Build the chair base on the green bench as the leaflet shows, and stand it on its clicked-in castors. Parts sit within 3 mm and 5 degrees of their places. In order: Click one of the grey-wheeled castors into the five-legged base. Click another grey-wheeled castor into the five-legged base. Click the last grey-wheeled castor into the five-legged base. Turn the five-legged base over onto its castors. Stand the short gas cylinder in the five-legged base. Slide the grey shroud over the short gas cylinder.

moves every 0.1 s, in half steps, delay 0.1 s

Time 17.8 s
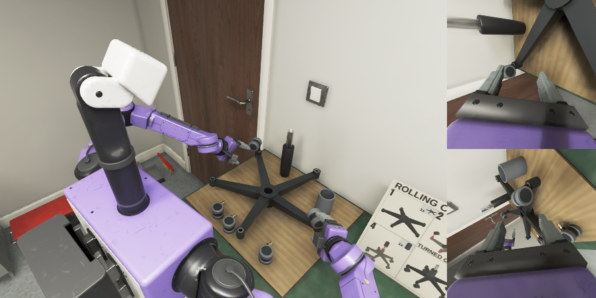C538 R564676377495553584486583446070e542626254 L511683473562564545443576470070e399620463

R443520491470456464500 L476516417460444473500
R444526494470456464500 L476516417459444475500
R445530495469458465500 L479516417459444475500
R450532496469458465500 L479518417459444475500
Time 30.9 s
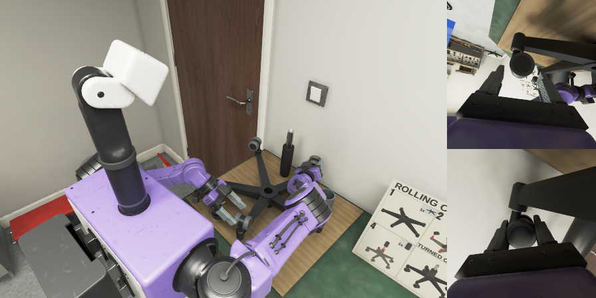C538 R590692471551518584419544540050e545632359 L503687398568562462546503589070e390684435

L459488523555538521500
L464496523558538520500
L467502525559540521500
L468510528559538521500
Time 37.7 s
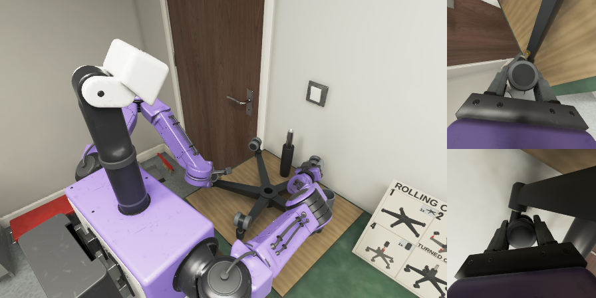C538 R590692471551518584419544540050e546633359 L477683445509572568486569429053e420600456

L483466540517548556500
L483466540515548558500
L484472543515548558500
L487484546515548555500
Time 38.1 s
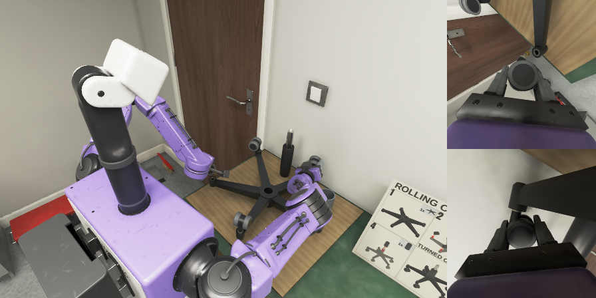C538 R590692471551518584419544540050e546633359 L474678452506568573446563445053e417591452

L492506539515544552500
L500532523512540546500
L504546508508528535500
L505548497504518521500
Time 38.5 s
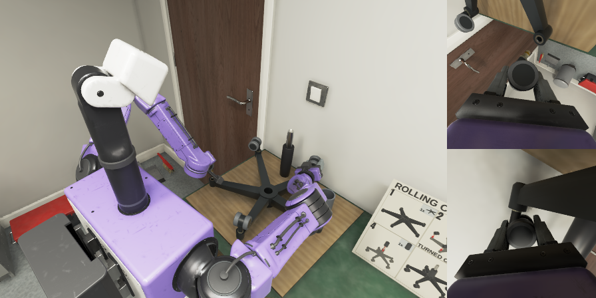C538 R590692471551518584419544540050e546633359 L473679458505564577418546467053e418586448

L504536495503508510500
L501524496
hold
L498504499
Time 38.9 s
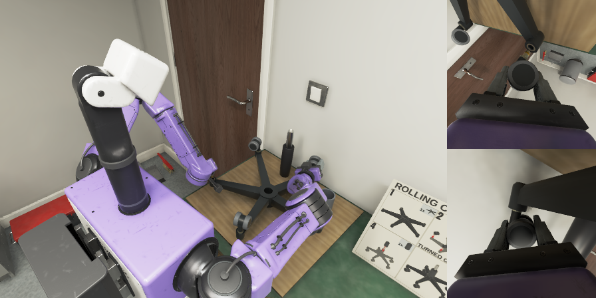C538 R590692471551518584419544540050e546633359 L474686457505563578413541472053e425589448

hold
hold
L497506500501500498500
L498514503502500497500
L498520503e509518507
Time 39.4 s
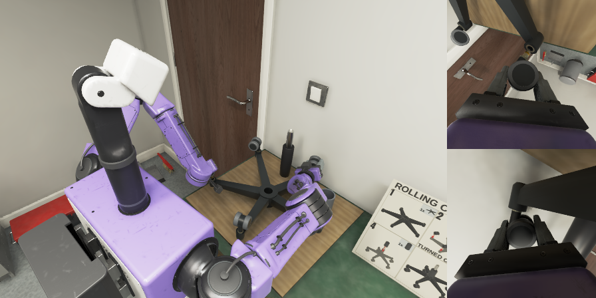C538 R590692471551518584419544540050e546633359 L474686457505563578413542472053e426589448

L499520502
L498520499
L498520499
L498518499
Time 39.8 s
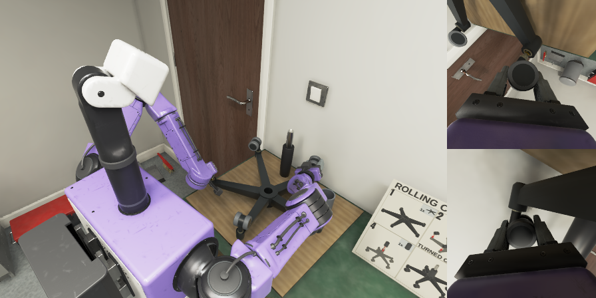C538 R590692471551518584419544540050e546633359 L474690458506562579414543472053e428592449

L498512499
L498506499
hold
hold
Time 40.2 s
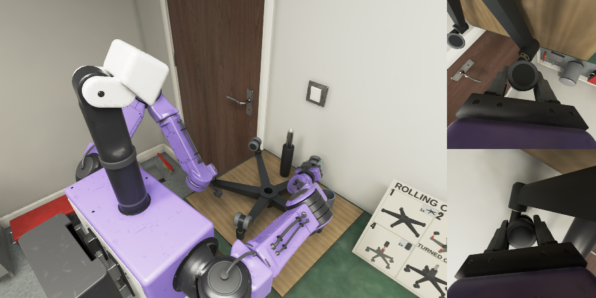C538 R590692471551518584419544540050e546633359 L474692458506562578414543473053e429594449

hold
R496506499 L498510499
R496512499 L500522497
R496520499 L500528497
R497526498 L500530497
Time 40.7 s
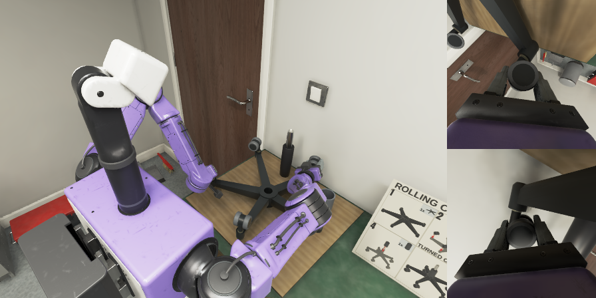C538 R590692472551519584419544539050e546633359 L474694458506561579414544473053e430595449

R498534496 L498532499
R498540496 L500534500
R500544497
R500544497
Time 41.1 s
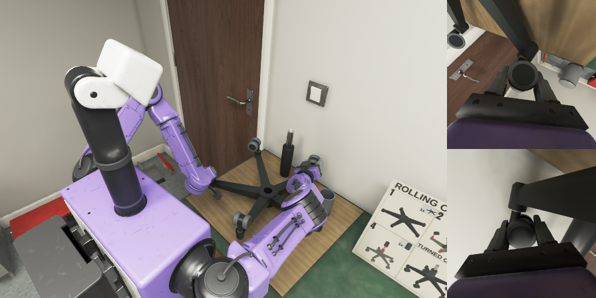C538 R590691472551517584420545540050e545635360 L474695458507561579415546473053e431596450

R502534494 L503516500
R502520494 L503502500
R502510494 L503492500
R501498496 L501486498
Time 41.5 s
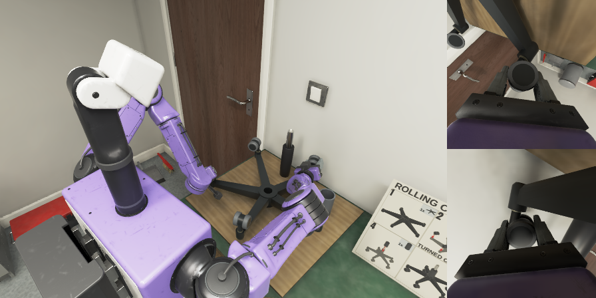C538 R590692472551517584420544540050e545634360 L474694458507561579415545472053e431596450

R498492496 L500488497
hold
hold
hold
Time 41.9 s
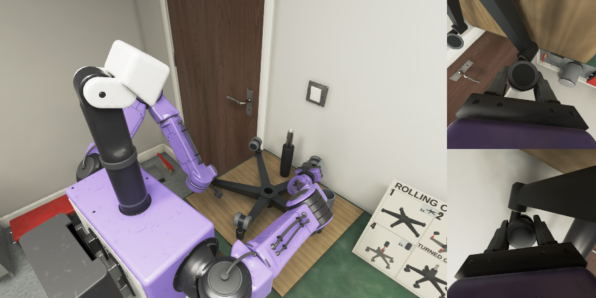C538 R591692471551517584419542541050e546633359 L474693458506562578415544472053e430594449

R496494502 L498496499
hold
R496494502
hold
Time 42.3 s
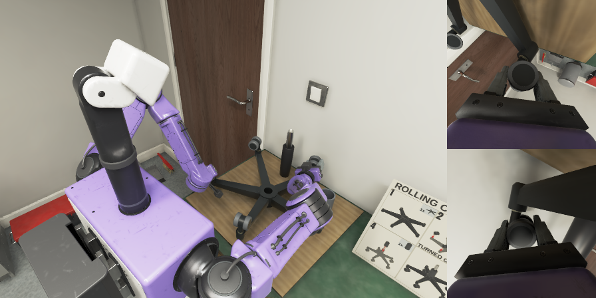C538 R590692471551517584419542541050e546633359 L474693458506562578415544471053e429594449

hold
R498494499
R497494498498502499519 L500498497500502503515
hold
R495496496 L500496497
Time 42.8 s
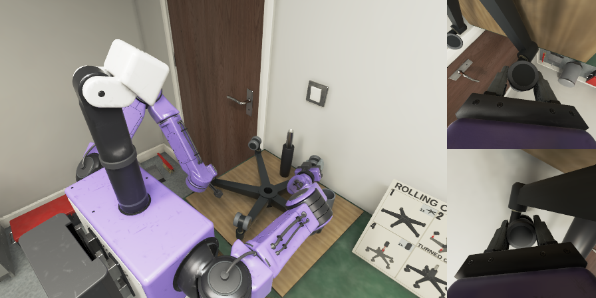C538 R590692471551517584419542541055e546633359 L474693458506562578415544472061e429594449

R497500495 L500498497
R494500488 L501496493
R485496473 L500488484
R474486452499500504500 L498478473
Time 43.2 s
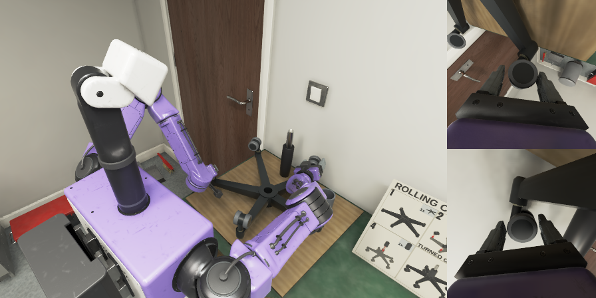C538 R589691471552517584419542541069e546631359 L474692457505562578414543472068e430594449

R460466425498502519500e543416442 L503470461498496496500
R453450407497504536500 L507464452496492492500
R454446410496504553500 L513460444496484486500
R461450426496504563500 L519462444492478481500
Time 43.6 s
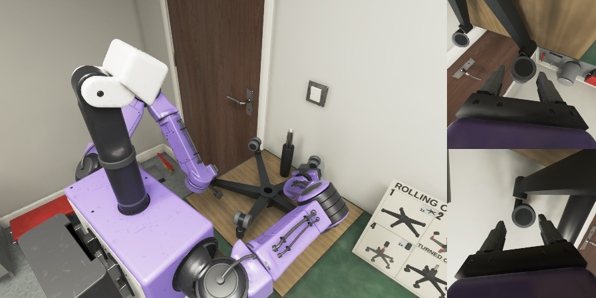C538 R584687460551523583417536542069e552619351 L474688452505563578415544470068e430591447

R468458444495506570500 L526472451490472477500
R472464455496506573500 L530484462488470473500
R474466459496506576500 L529494472488468470500
R475468460496506576500 L531498476488466470500
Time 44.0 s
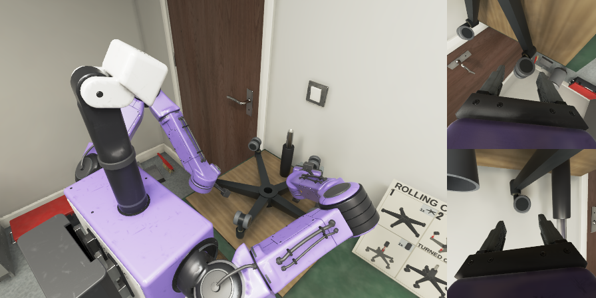C538 R578679449542542581411504545069e557606337 L478683443502566575426552457068e432591446

R477468459496506576500 L532500479488466470500
R474468459495506575500 L533502480488466470500
R474468459495504575500 L533504480488466470500
R473464461495504575500 L533506480486468469500
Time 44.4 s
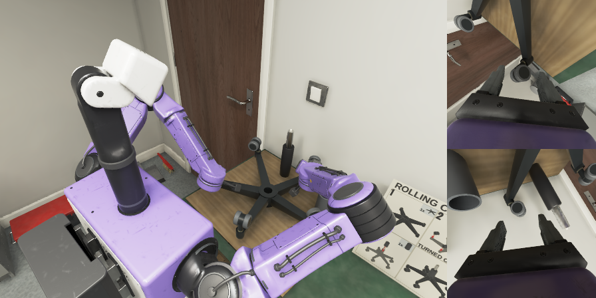C538 R574674442523558578419467548069e556596329 L483682439500571570447559440068e433595448

R475462460497506574500 L532508482486468469500
R478460457496508573500 L534508483486466469500
R478464454495508575500 L534508483488466470500
R476466453495506575500 L536508483488466470500
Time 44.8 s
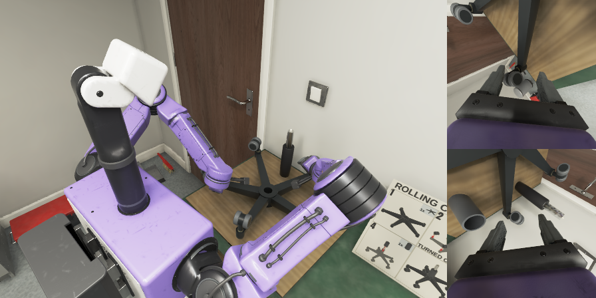C538 R569669435499564577441438551069e547583329 L489684436500576564470562427068e435600450

R473468453495506575500 L535510482488468470500
R473466453495504575500 L535510482488468467500
R474468452495504575500 L535510482488466467500
R474468452495504575500 L536508483486466469500
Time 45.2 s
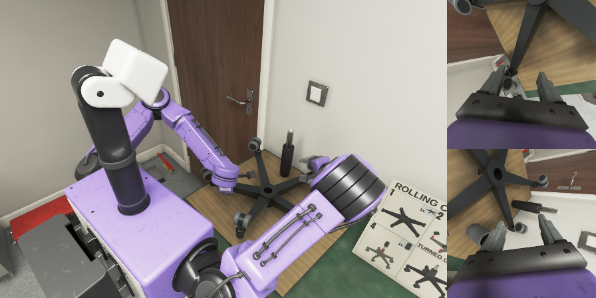C538 R565663427476560576474421555069e545580327 L495685433501581559496559419068e437606451

R476470450495506575500 L536510483488466470500
R476470450496506576500 L536510483488468470500e507542508
R475474447496506576500 L536512483488468470500
R475474447496504576500 L535510484486466469500
